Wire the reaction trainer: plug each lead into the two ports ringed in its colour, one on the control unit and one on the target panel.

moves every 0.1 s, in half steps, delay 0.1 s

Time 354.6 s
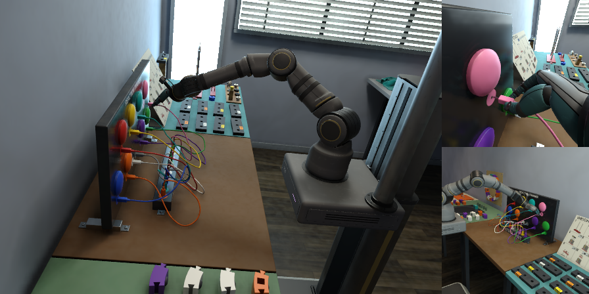C529 R453628557431572502502500600002t514530605i514551606m505538555e559568522

R487504504
hold
hold
Rt501506499i500494498
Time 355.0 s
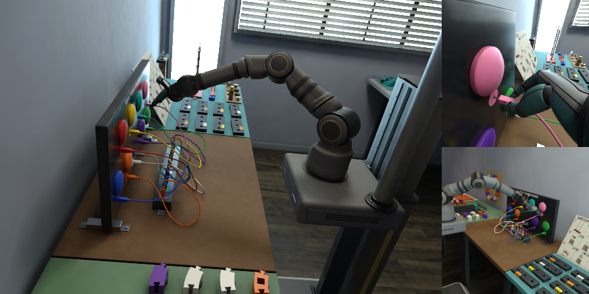C529 R451628558432573502502499600002t513530605i514551606m505538555e558569522

Rt502507498i500492497
Rt503508498i501491497m500500499
Rt503510497
Rt503514495i502487495
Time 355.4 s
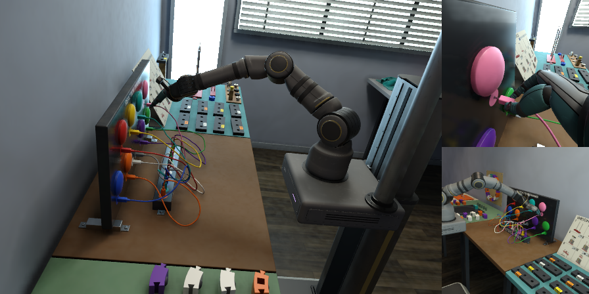C529 R451628558432573502502499600001t513530605i513550605m506538554e558570522

R494498499500494500500t504524489i505477489
R490498498500488500500t505532482i507470482
R486498497500482500500i507470482
R482498497500480502500t505531483i507469482m500500499
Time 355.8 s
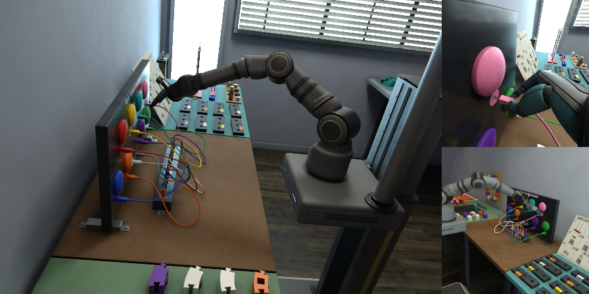C529 R451628558432573500499499600000t514532604i513550605m506538554e558570523

R481500494500482502500
R481500494i507469481
R479500490500492500500
R480500488
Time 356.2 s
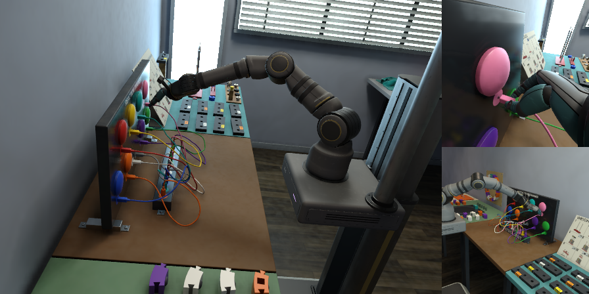C529 R449628558432573494491499600000t514532604i513550605m506538553e558571524

R480500488
R481502490
hold
hold
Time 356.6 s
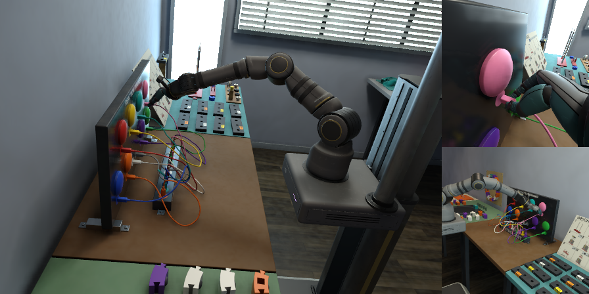C529 R448628557432573494490499599000t514532604i513550605m506538553e557571523

hold
R493502493t504524489i505476488
R499500494t501509497i501491497
R505498493t500499500i500501500
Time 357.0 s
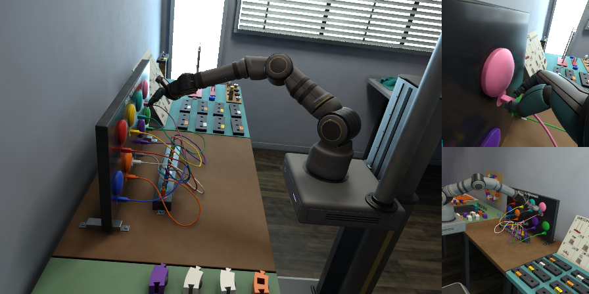C529 R448628557432573494490499599000t514532604i513550605m506538553e558571523

R513492494t500498500
R529474497t500498500i500501500
R545452500t500497500i500500499
R561422501500500502500t500496500i500500499
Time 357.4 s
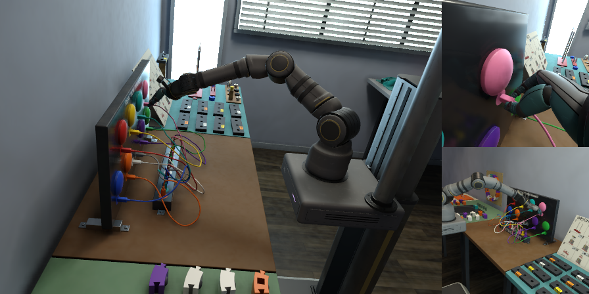C529 R450626557432573493489499599003t513530604i513554606m506538553e561567524

R572404497499502504500t500495500m500500501
R581408471499504504500t500490500i500508500m500500502
R585428439499504504500t500486500i500513500m500499506
R586454408499504504500t499483500i500517500m500500505e574414441
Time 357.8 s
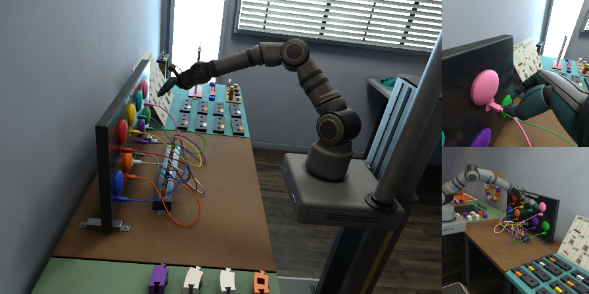C529 R461612555430572494490499600012t513523604i513557605m506538554e572553520

R586474390499504504500i500511500m500500505
R582486379499506504500m500500505
R579492374t500497500
R570496369499506504500
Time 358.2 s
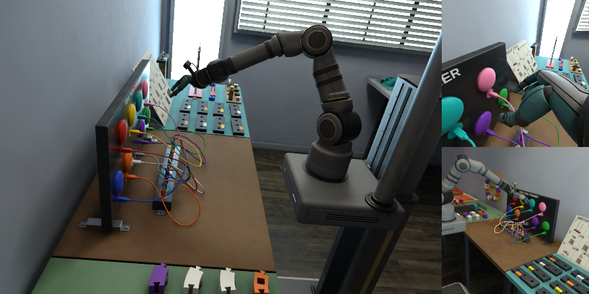C529 R474608539428570496493499600032t512509604i513570605m506537561e582541509

R560498365
R547500360499504504500
R535502356499504504500
R522504353499506504500
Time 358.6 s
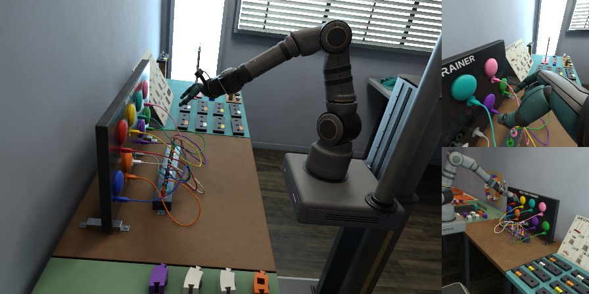C529 R483607518427568497495499600033t513508604i513571605m506537562e587537497

R512506352e474506489
R503506352499504504500e455516502
R499506353499504504500e438522505
R497506353497504504500e427530498
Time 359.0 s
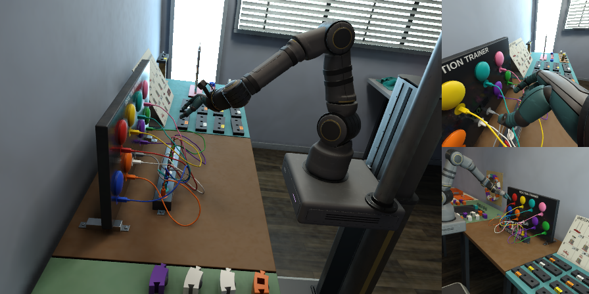C529 R485608495425566499498499600033t513508604i513571605m506537562e582538496

R496508359499504504500e421534489
R498508380499504504500e428534482
R499506406
R499504443
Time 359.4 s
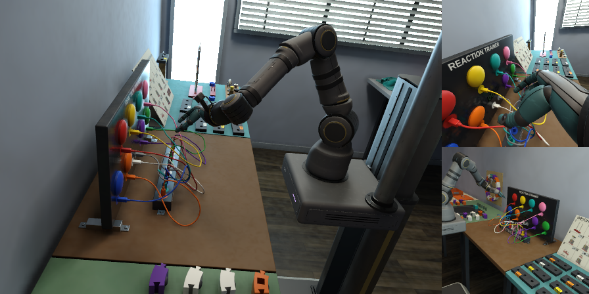C529 R485609474424565501500500600033t513508604i513571605m506537562e571543494

R499502471
hold
hold
hold
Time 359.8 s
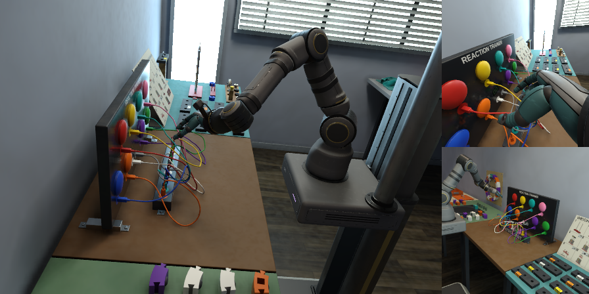C529 R485609469423564501501500600033t513508604i513571605m506537562e569544493

hold
hold
hold
hold
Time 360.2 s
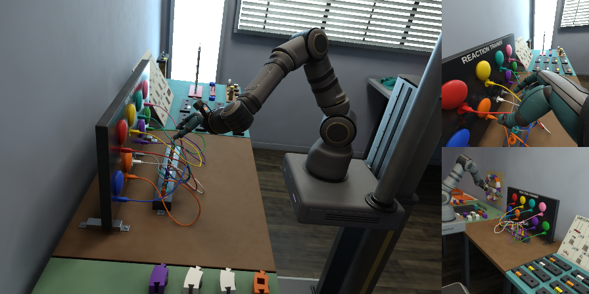C529 R485609469423564501501500600033t513508604i513571605m506537562e569544493

hold
hold
hold
hold
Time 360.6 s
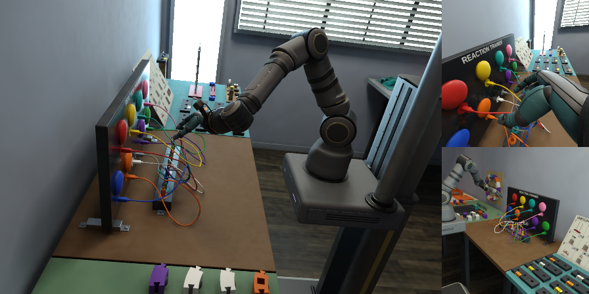C529 R485609469423564501501500600033t513508604i513571605m506537562e569544493

done
